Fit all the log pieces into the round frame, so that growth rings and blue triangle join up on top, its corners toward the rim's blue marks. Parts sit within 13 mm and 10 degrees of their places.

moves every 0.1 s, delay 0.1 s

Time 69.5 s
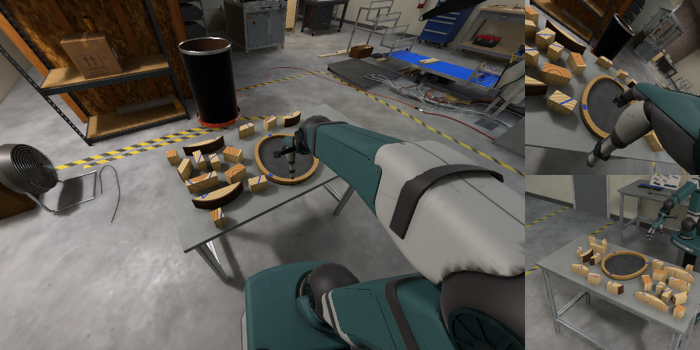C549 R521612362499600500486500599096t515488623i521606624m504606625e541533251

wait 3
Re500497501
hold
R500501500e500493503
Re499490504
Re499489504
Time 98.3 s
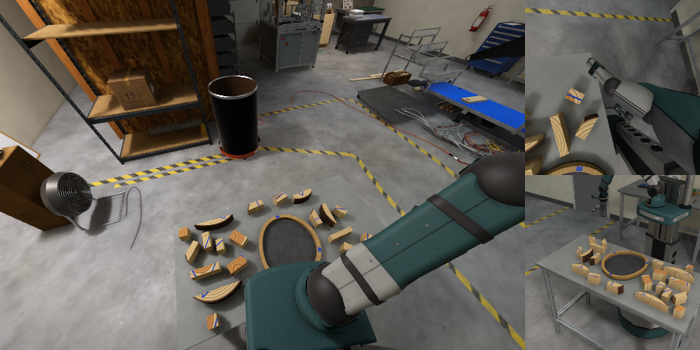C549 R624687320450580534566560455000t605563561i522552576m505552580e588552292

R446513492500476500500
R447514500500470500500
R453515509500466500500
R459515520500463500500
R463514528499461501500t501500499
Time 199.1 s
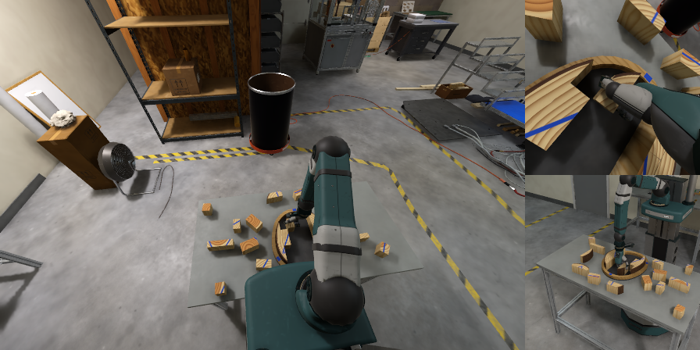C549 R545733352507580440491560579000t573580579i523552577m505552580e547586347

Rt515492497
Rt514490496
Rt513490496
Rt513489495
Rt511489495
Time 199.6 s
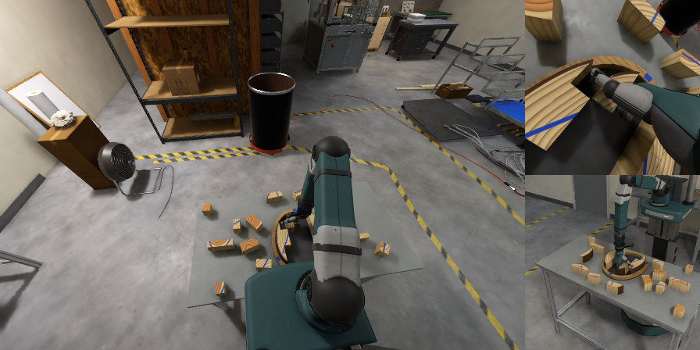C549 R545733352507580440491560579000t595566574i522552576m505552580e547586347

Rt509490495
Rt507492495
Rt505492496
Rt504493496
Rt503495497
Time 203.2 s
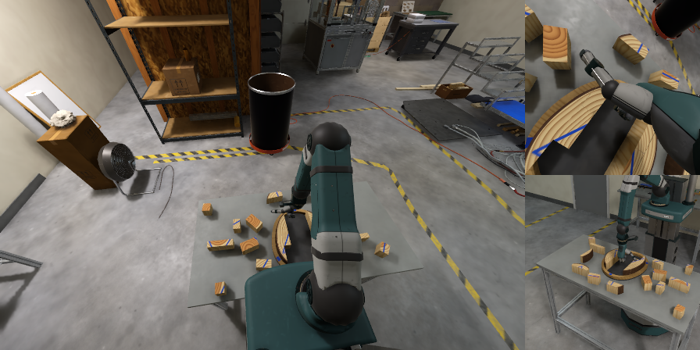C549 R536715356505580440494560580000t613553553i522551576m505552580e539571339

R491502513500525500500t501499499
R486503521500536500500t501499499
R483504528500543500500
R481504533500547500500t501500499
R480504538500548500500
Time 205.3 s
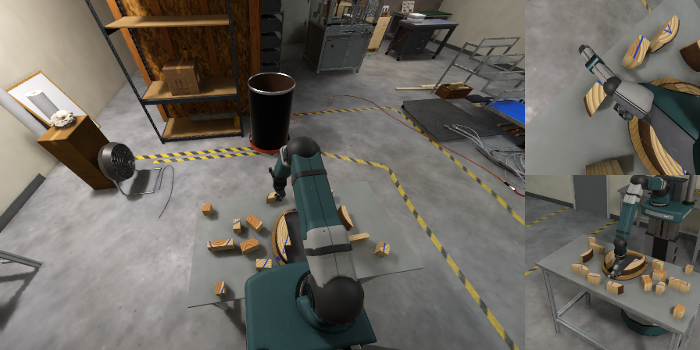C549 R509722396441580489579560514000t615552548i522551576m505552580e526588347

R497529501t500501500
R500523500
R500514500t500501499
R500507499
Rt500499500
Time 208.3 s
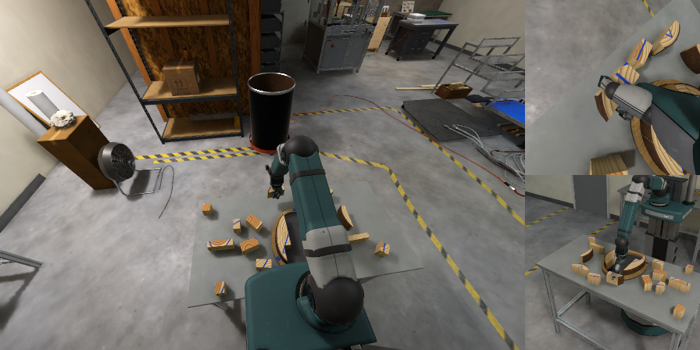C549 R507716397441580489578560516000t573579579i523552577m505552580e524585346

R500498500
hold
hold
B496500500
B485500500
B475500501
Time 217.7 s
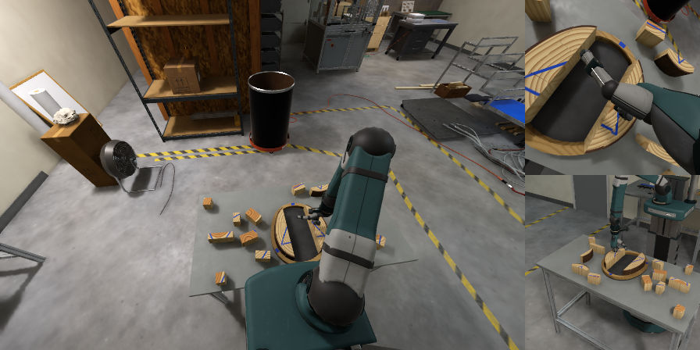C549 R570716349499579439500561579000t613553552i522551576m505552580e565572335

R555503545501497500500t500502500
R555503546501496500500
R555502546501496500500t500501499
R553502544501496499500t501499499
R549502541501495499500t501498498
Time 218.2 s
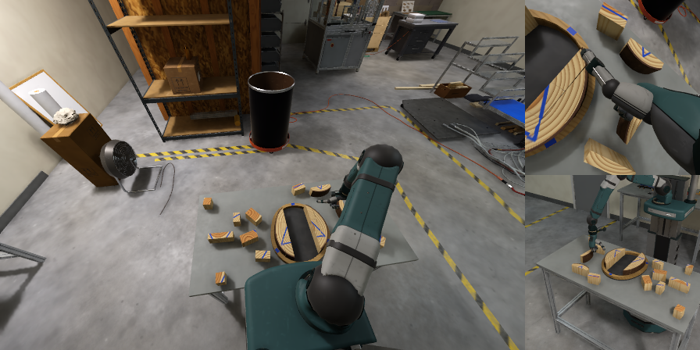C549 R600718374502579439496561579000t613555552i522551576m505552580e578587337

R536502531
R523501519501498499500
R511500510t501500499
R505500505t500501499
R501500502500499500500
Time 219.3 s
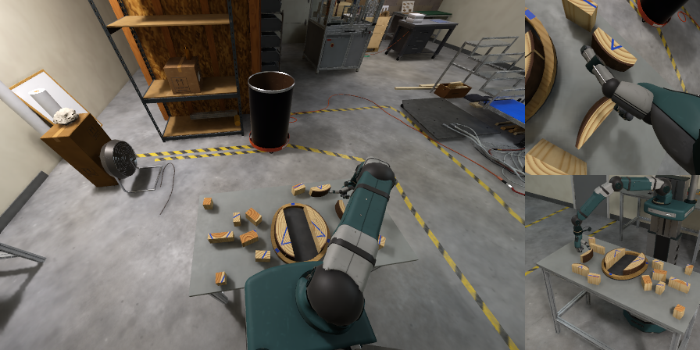C549 R618718388506580440492560579000t614553548i522551576m505552580e584604339

R513506466500506500500t501500499
R514507465500506500500t501499500
R510511476500504500500t501498501
R504515490t500497502
R500523499t500497502
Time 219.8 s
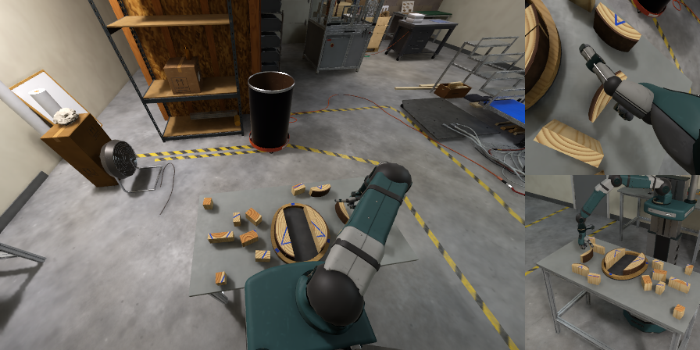C549 R624722374501580440499560580000t616552547i522551576m505552580e590600334

R499529500t500499502
R500525500t499501500
R500516500t499502500
R500507500
R500502500t499502500
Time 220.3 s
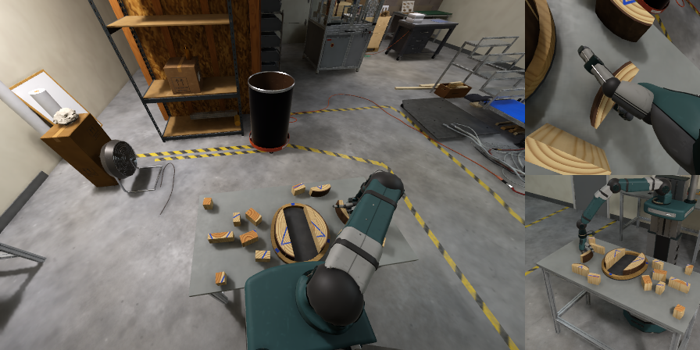C549 R624734373500580439499561580000t615551549i522551576m505552580e591610334

Rt500501499
hold
Rt500488511
Rt497488516
Rt496493518
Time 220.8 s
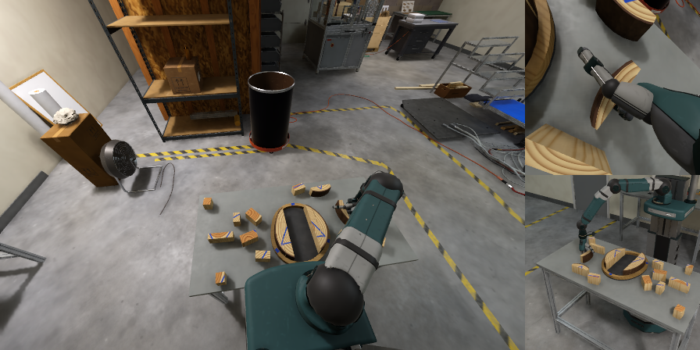C549 R624735373501580440499560580000t615547555i522551576m505552580e591611334

Rt485513520
Rt482518516
Rt479517515
Rt478517509
Rt479517503
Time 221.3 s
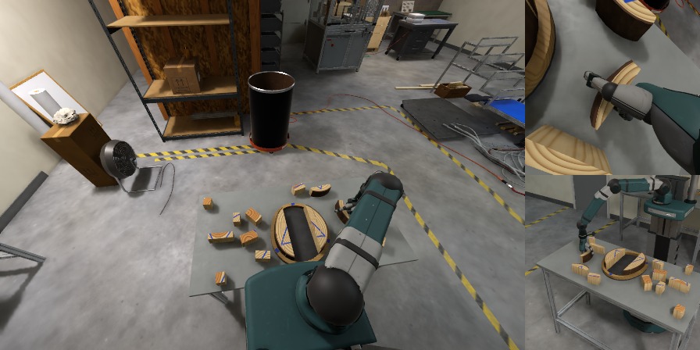C549 R624735373501580440499560580000t593560582i522551576m505552580e591611334

Rt479517499
Rt479515496
Rt479513494
Rt479512491
Rt479511491
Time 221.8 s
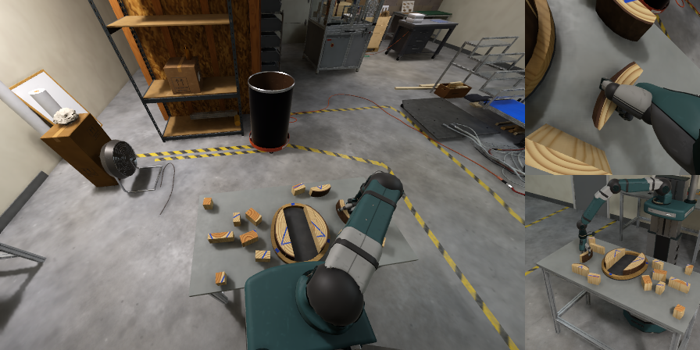C549 R624735373501580440499560580000t570580581i523552577m505552580e591611334

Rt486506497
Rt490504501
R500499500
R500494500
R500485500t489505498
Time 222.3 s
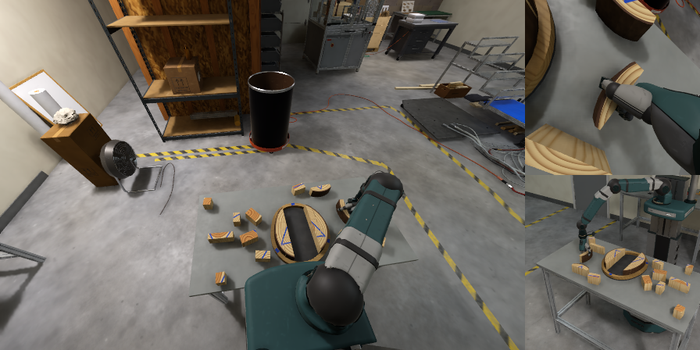C549 R624735373501580440499560580000t570580581i523552577m505552580e591611334

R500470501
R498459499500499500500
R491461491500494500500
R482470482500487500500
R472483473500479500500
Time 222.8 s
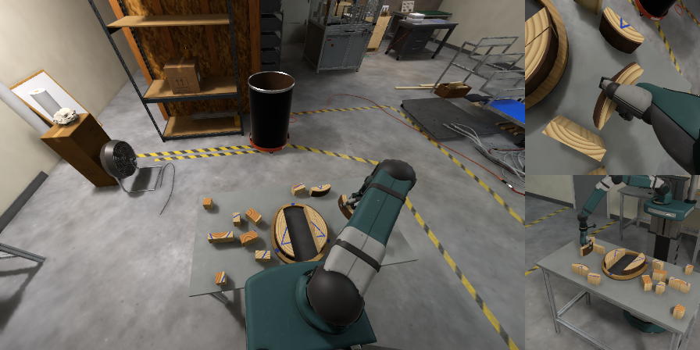C549 R622718370505580440494560580000t569580580i523552577m505552580e589595333

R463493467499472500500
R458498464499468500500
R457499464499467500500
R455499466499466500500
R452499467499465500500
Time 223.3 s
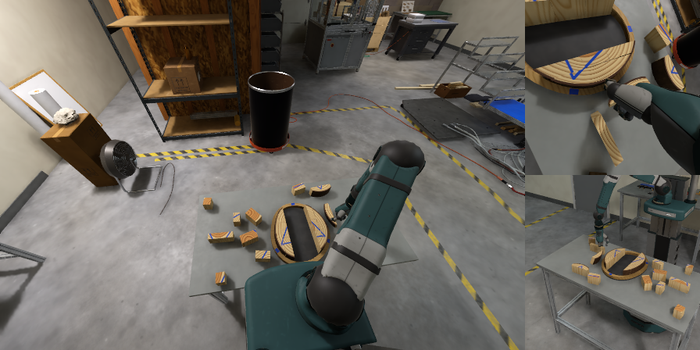C549 R602715353536580452453560565000t559585578i522552576m505552580e581577330

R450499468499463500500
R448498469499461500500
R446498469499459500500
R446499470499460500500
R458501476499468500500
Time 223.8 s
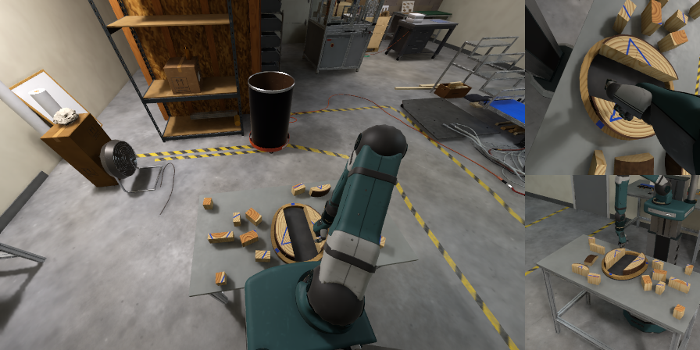C549 R575714337559580489422560516000t559585578i522552576m505552580e566567332

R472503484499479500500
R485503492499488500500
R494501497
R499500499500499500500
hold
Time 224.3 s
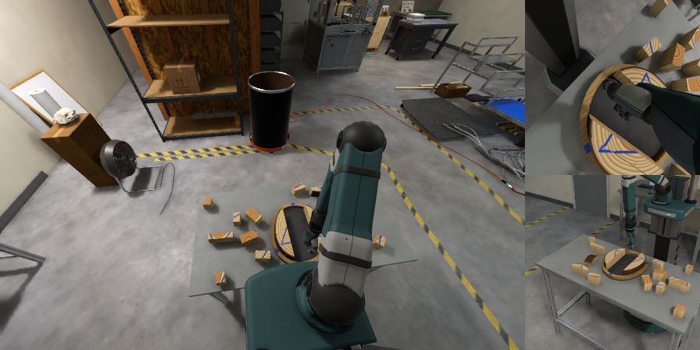C549 R564714331560580506421560492000t559585578i522552576m505552580e556567335

R500500500
hold
Rt505500496
Rt516495498
Rt516495498
Rt516494498
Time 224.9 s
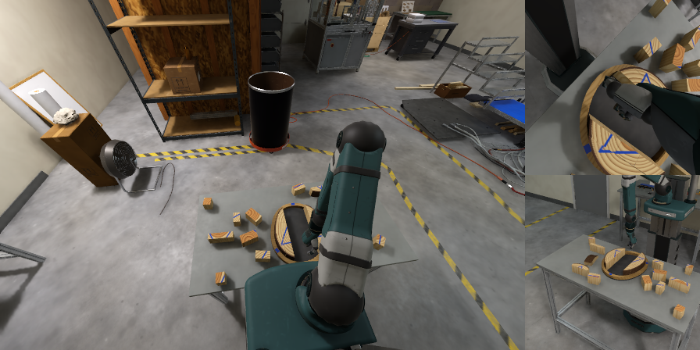C549 R564714331560580506421560492000t568583576i522552576m505552580e556567335

Rt515492497
Rt515492497
Rt514491497
Rt513490496
Rt511491496
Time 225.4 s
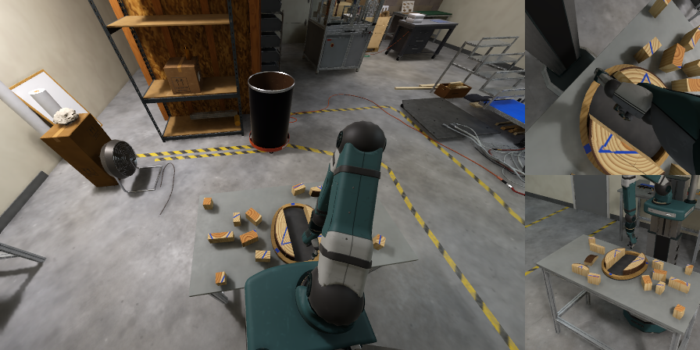C549 R564714331560580506421560492000t591572572i522552576m505552580e556567335

Rt509491496
Rt508492496
Rt506494496
hold
R500500501500499500500
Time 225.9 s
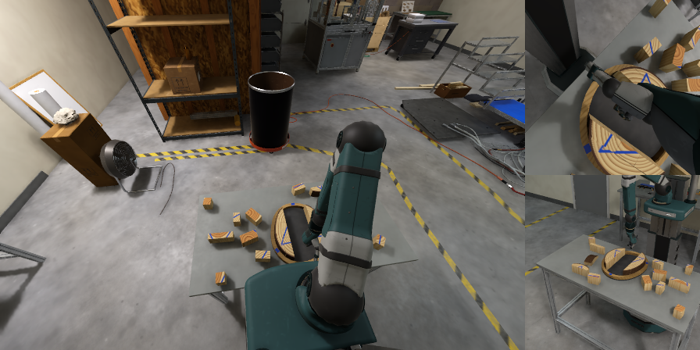C549 R564714331560580506421560492000t604560566i522552576m505552580e556567335

R502497508500496500500t501500499
R505494516500493500500
R508489529500487500500
R511485541500480500500
R514480553500474500500t500500499
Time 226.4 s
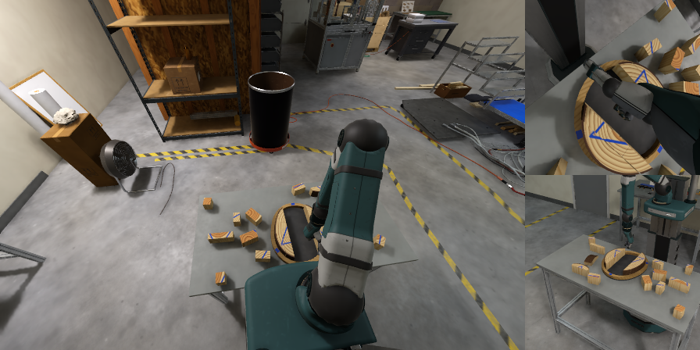C549 R567711341558580515423560480000t605559565i522552576m505552580e555565333

R516477561500470500500
R517475563500468500500
R516475561500468500500t500501500
R514478553500472500500t499501500
R511482542501478500500
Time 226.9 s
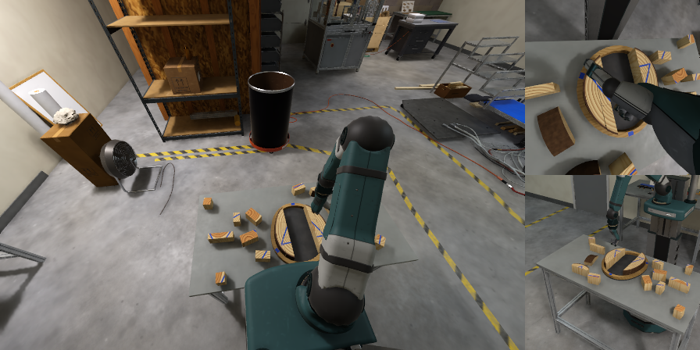C549 R574698374541580544446560441000t605560564i522552576m505552580e555561330

R508488528501485500500t500500499
R505493516500491500500t500500499
R502497508500496500500
R501499504501498500500t500501500
Rt500501500
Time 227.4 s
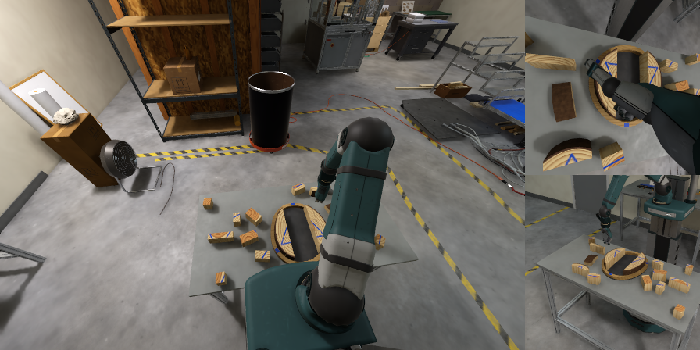C549 R577693386530580551459560431000t604560563i522552576m505552580e556562331

hold
Rt500500499
hold
B501500500
B508500500
B522500500
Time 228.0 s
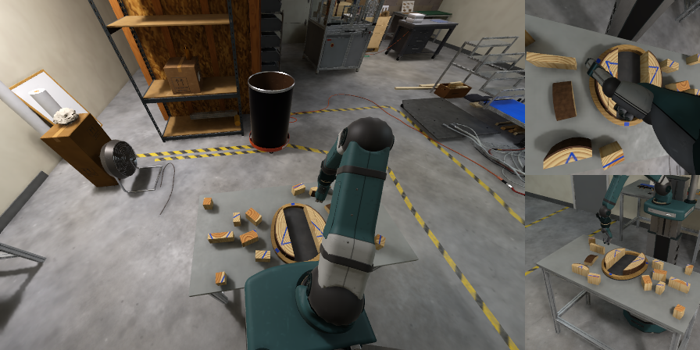C549 R577693386530580552460560431000t604561563i522552576m505552580e556562331

B537500500
B549500500
B555500500
Rt501500499 B555500499
R500499499 B551500499
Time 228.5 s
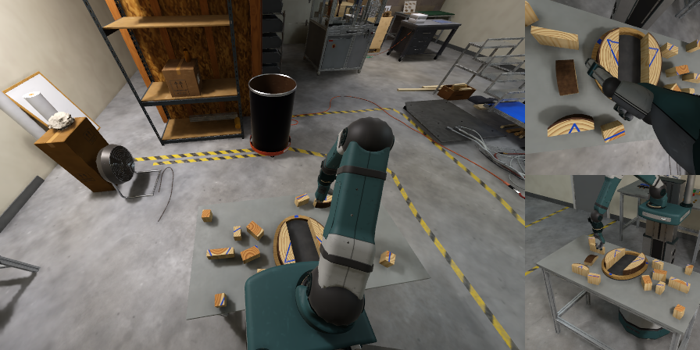C549 R577693386530580552460560431000t605561563i522552576m505552580e556562328

B542500500
B528500500
B513500500
hold
Rt500501500
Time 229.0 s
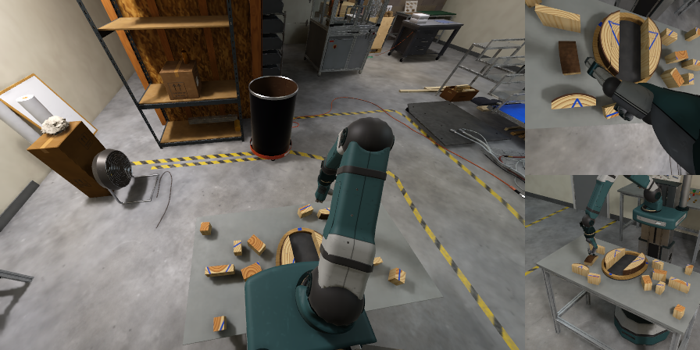C549 R577693386530580552460560431000t606561562i522552576m505552580e556562330

hold
hold
Rt500500499
Rt501499499
hold
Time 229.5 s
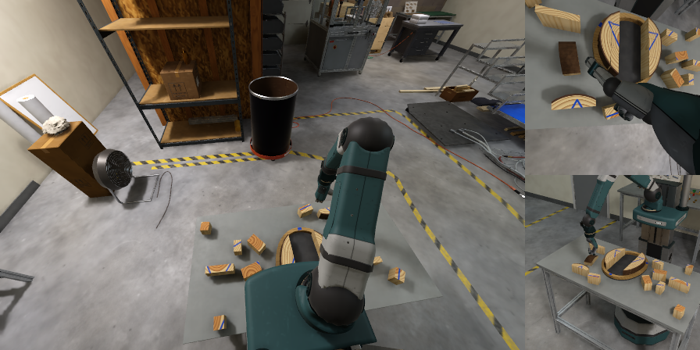C549 R577693386530580552460560431000t606562561i522552576m505552580e556562331

Rt500500499
Rt500500499
hold
Rt501491509i499498510m500500503
Rt493470531i498504533m500504518
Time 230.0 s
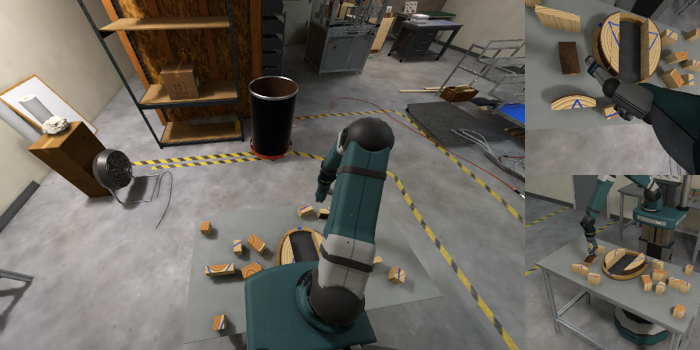C549 R577693386530580552460560431000t606561560i522551577m505552580e556562331

Rt472452548i499527546m500516535
Rt441445550i499551535m499540538
Rt418454533i500549514m499547526
Rt436473514m499534511
Rt466488502i500510498m500518502
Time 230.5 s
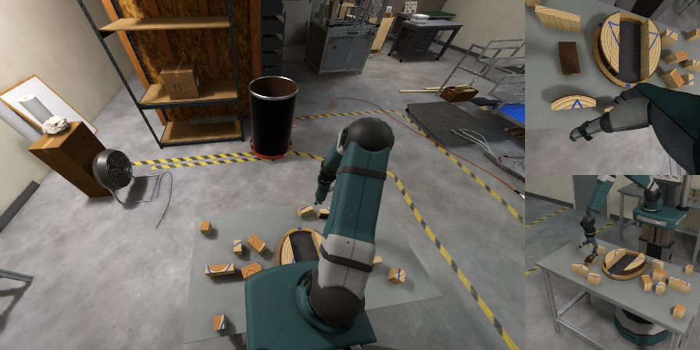C549 R577693386530580552460560431089t538494624i521601626m504595625e556562331

Rt491496499m500508499
Rt495499500m500504499
Rt496509501i500496501m500496499
R504502498497503501500t497506501i500494501m500499500
R510506495492507502500t499512503i500491503m500493501
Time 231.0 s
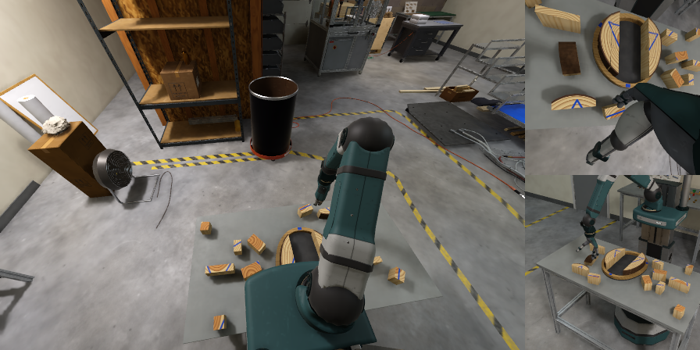C549 R577693386531580551459560431096t516492624i521603625m504603625e556562331

R519511491486514504500t500505500i500494500m500494500
R526516487480519505500m500495500
R530518483476522505500t500500499m500496500
R531519480475524504500t500504500i500499500m500496500
R530518478474524504500t500499500i501500500m500498500
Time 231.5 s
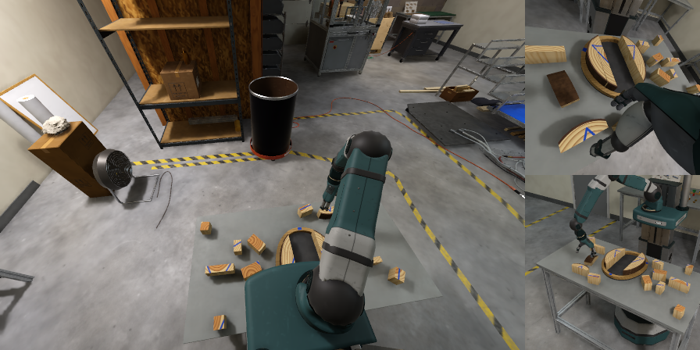C549 R590701377534593511434532432082t515499624i521595625m504597625e565575337

R528518477474523503500
R524519479476520503500i500501500
R519521481479516502500
R511525487486510501500
R504529494493505500500
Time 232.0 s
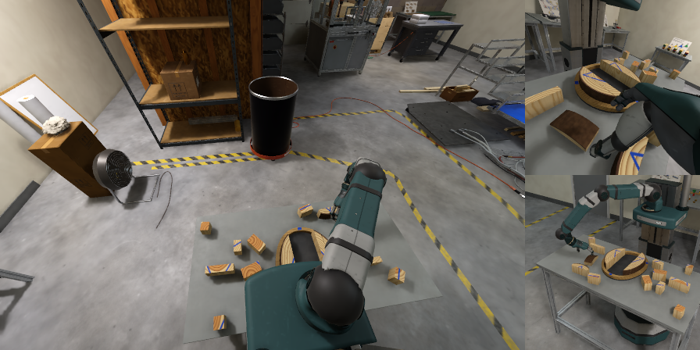C549 R603711364524588459411502454082t515498624i521596626m504595625e580607341

R500530497
R500528498500501500500
R501523496500501500500
R502519494
R503517493501502500500
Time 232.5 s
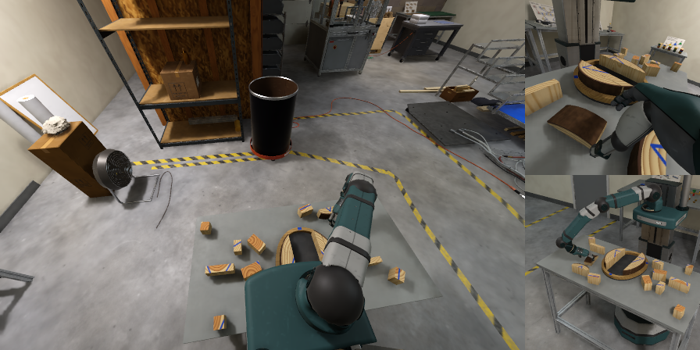C549 R604726361522586454410500457082t515498624i521596626m504595625e582626340

R503516492
R503515492500502500500
R503515492500502500500
R503515493500502499500
R503514493
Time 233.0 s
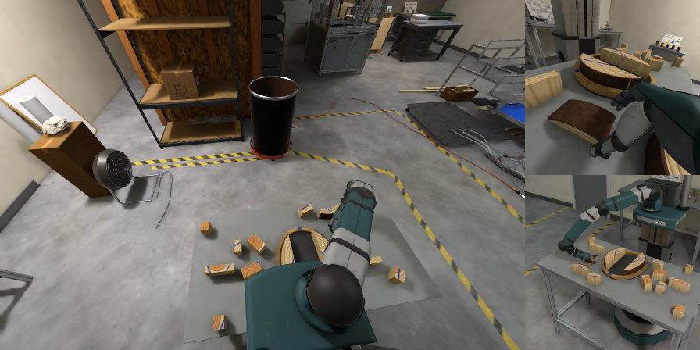C549 R606734357520586454408500460082t515498624i521596626m504595625e583633338

R502510494500501500500
R502506497
R501503499
hold
hold
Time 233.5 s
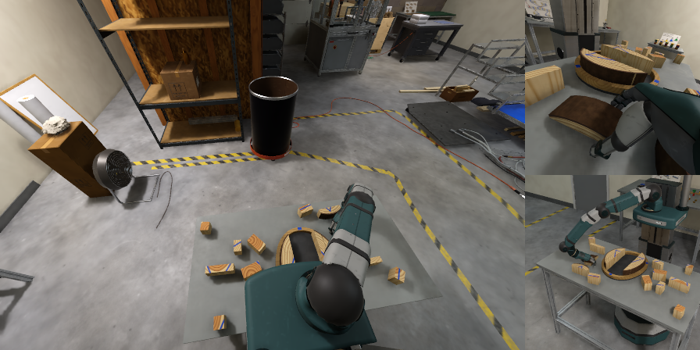C549 R607738355520586453407501462082t515498624i521596626m504595625e584638336

R500500500t500505500i500496500m500495500
hold
R500500500500500500500t500505500i500496500m500495500
Rt500504500i500496500m500495500
Rt500505500i500496500m500495500
Ri500496500m500495500
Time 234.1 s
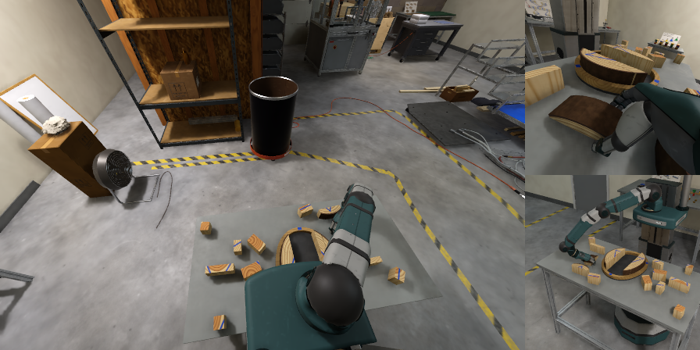C549 R607738355520586454407501462070t516505624i521590626m504588625e584638336

Rt499504500i500496500m500495500
Rt499504500i500496500m500495500
Rt500504500i500496500m500495500
Rt500504500i500496500m500495500
Rt500499500i500496500m499500500
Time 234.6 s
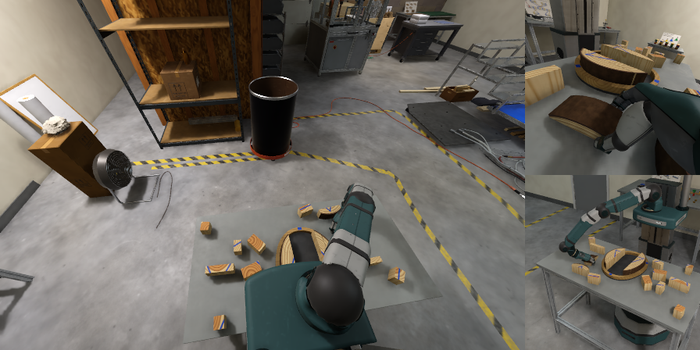C549 R607738355520586454407501462058t515510624i521583626m504582625e584638336

Ri500495500m500501500
Ri500499500
Rt501511499i500495499m500496499
Rt501523497i500489498m500492498
Rt502531495i500482497m500489498
hold
Rt502530494i499480497m500488498
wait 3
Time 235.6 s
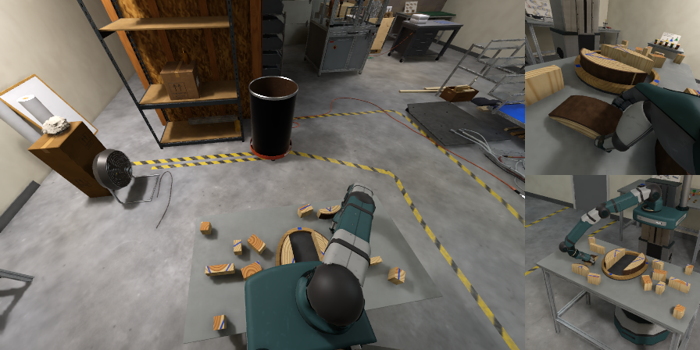C549 R607738355520586454408501462054t515512624i521580625m504581625e584638336

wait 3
R500498500
R500496500
R500492499
R500487499
R500481500
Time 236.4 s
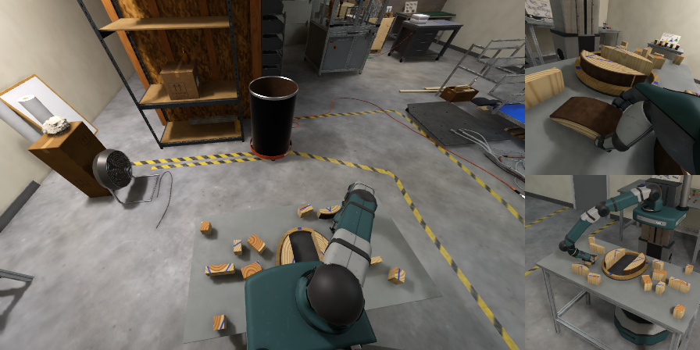C549 R607736355520586454407501462054t515512624i521580625m504581625e585635336

R500475500
R500470500
R500467500
R500466500
R500466500
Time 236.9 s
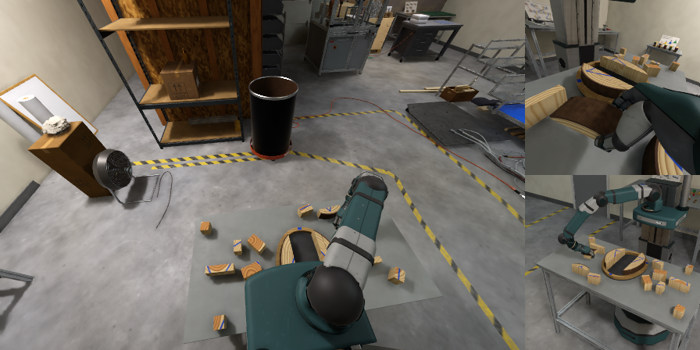C549 R607721355520587454408501462054t515512624i521580625m504581625e586619338

R500466500
R500467499499501499500
R501472496498504498500
R502478491496507496500
R503486485494512493500
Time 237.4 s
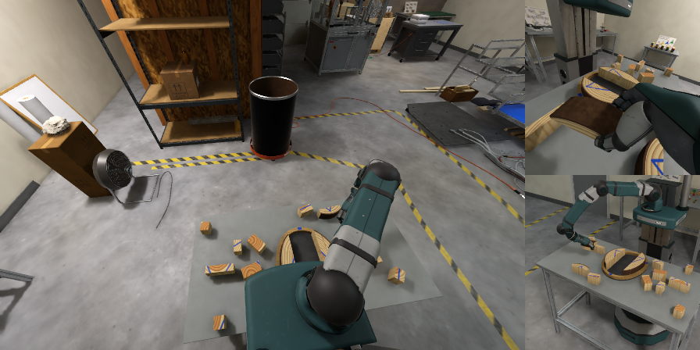C549 R608704353520585452406503465054t515512624i520580625m504581625e586602337

R504493480491516491500
R505498475489519490500
R504500472489521489500
R504501471488521488500
R504501471488522488500
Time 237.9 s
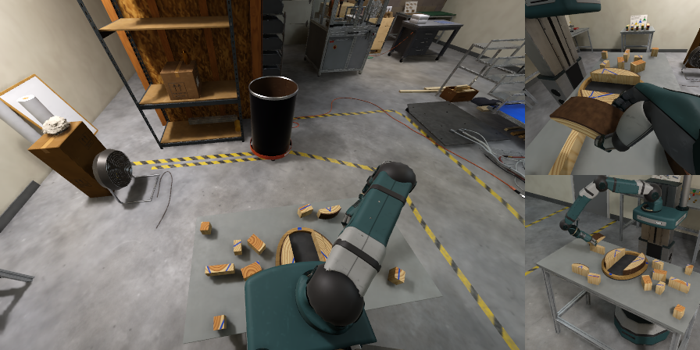C549 R610701340516571432402518496054t515512624i520580625m504581625e590597332

R504501471488522489500
R505500472488522489500
R506501472487522490500
R506502472487522490500
R505502472487522490500
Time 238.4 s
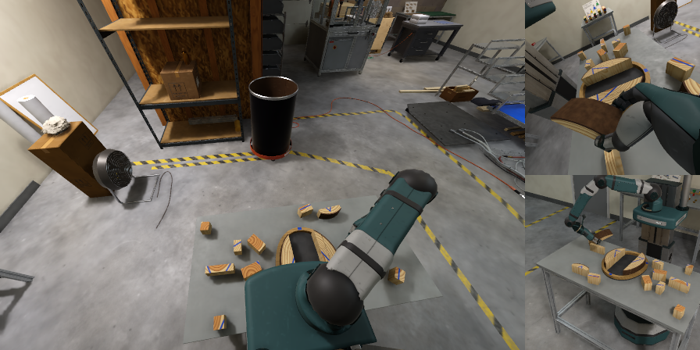C549 R612701323496552415413541529054t515512624i520580625m504581625e599596324

R504500473487522491500
R504500473487522492500
R504501473486522492500
R504501472486523492500
R505501471486523493500t501530494
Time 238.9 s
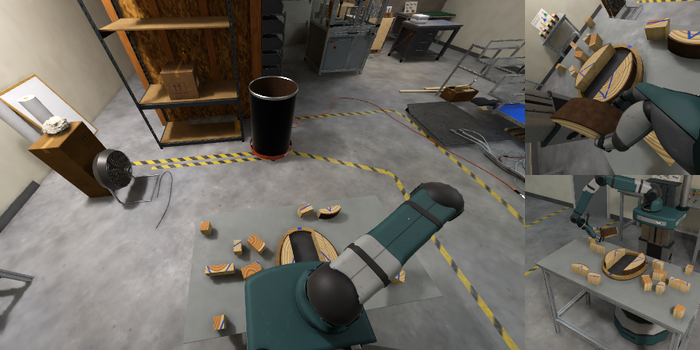C549 R613701308465533412439563548054t515512624i520580625m504581625e607596313

R505501471486522494500
R505501472486522495500
R505500474486522495500
R504500475485522495500
R504501475485522496500
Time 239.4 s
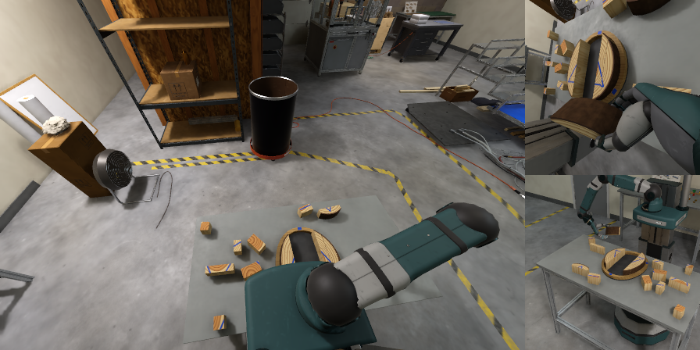C549 R615701293432517429469582549054t515512624i520580625m504581625e615597298

R503501474485522497500
R503500473486522497500
R502500472486522498500
R502500472485522499500
R502500473485522499500
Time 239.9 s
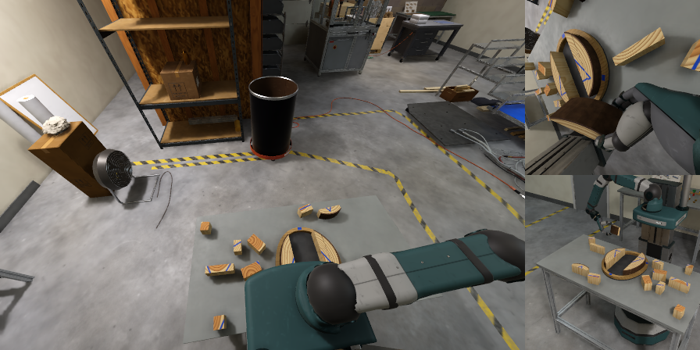C549 R616701279408505461492594532054t515512624i520580625m504581625e620597282

R503500473485522500500
R503500474485522501500
R504501477486519501500
R504501481488516501500
R503501488492510501500
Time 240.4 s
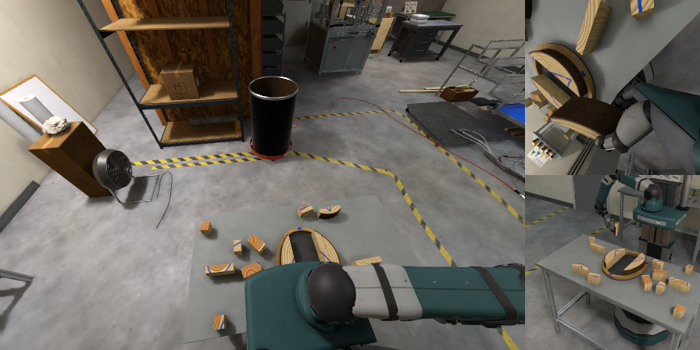C549 R618701267400499500499600507054t515512624i520580625m504581625e622598265

R502500494496505500500
R501500497498503500500
R501500498
hold
R500499500500500500500
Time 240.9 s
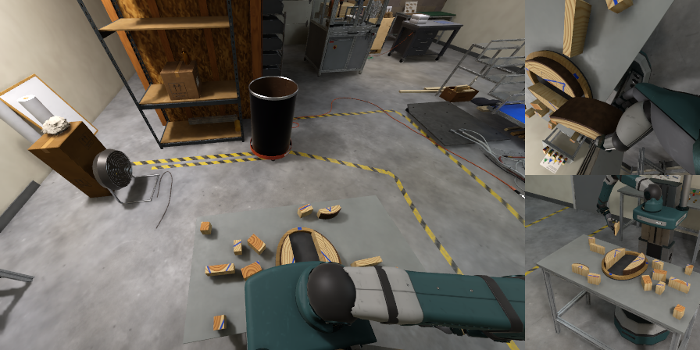C549 R619701264400499509499600501054t515512624i520580625m504581625e621599260

hold
hold
R500504500
R500508500
R500514500
